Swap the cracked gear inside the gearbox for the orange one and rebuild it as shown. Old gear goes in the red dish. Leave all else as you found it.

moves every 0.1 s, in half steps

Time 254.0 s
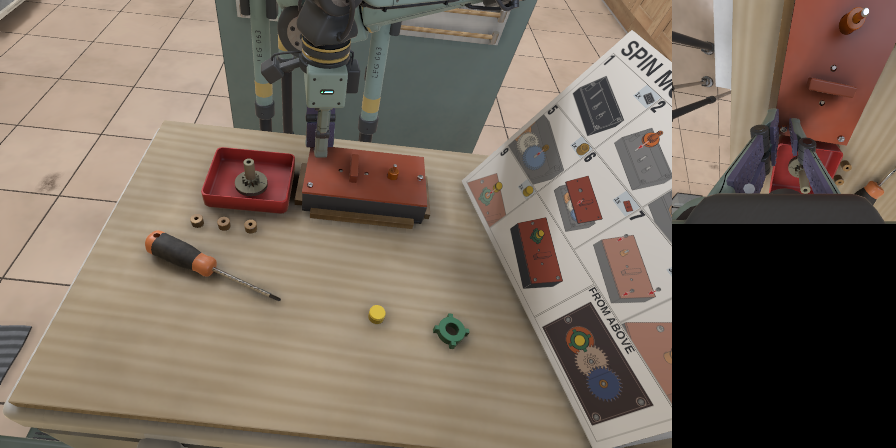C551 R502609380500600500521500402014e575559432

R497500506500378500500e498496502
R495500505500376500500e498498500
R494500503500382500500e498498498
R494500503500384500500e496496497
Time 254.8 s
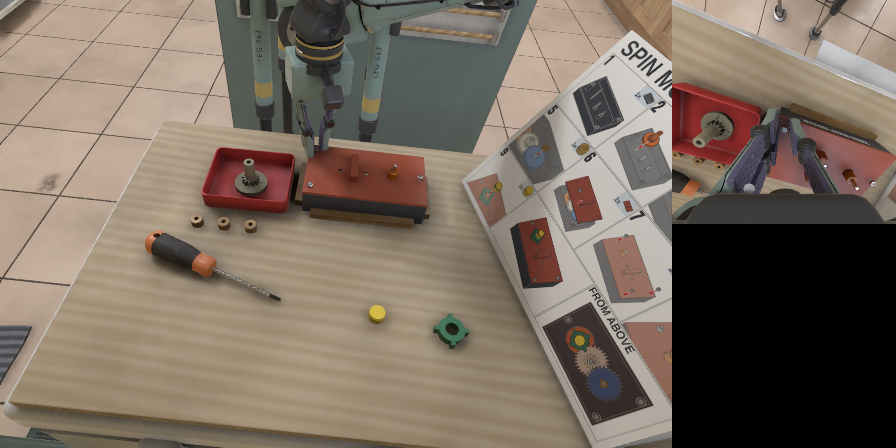C551 R500609381500600500593500538014e574559430

R496500497500378500500e498504488
R497500494500380500500e496490499
R497500494500376500500e494488501
R497500494500392500500e499504492
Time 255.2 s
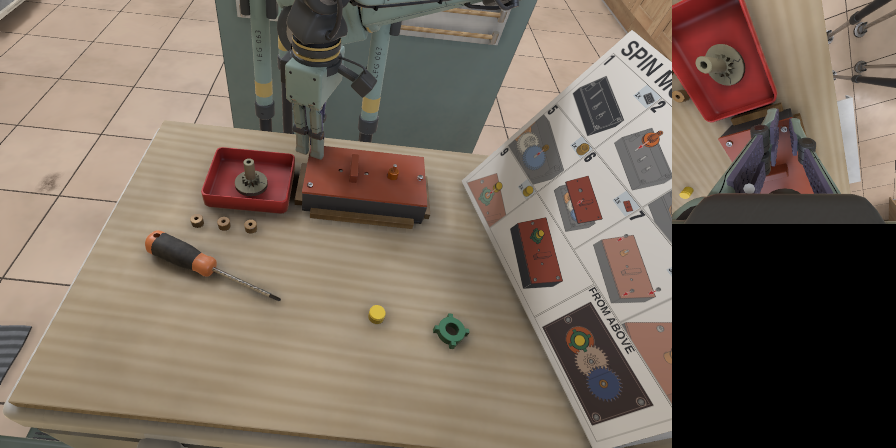C551 R499609380500600500528500596014e574558429

R499500496500438500500
Re501506496
R500500500500498500500
hold
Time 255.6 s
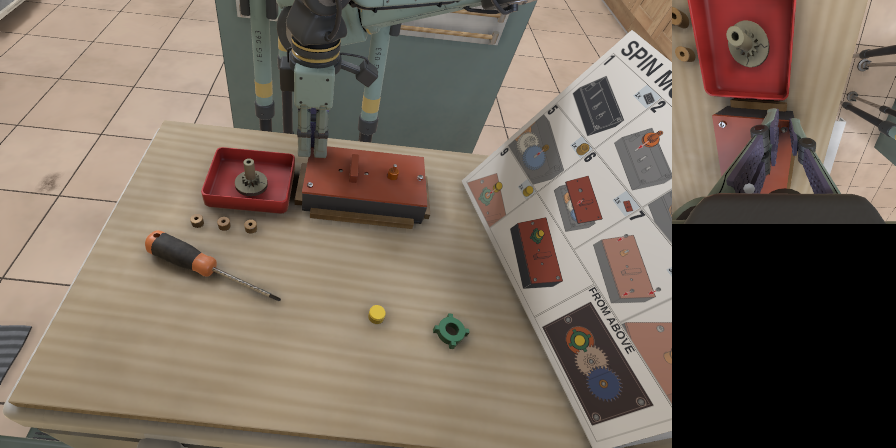C551 R499609379500600500500500600014e574559428

R500500500500500500486
hold
hold
hold
